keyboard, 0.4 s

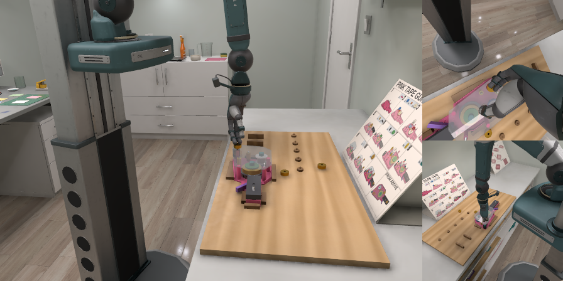R 74 379 1010, 12 80 -59, -17 60 78, 48, tips 15 14 124, 23 76 125, 6 77 124. Base. Camera 493, -1 36 93, 100 3 0

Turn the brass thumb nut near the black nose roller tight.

> a16 w5 e51 z8 index 1 3 1 middle -1 2 1
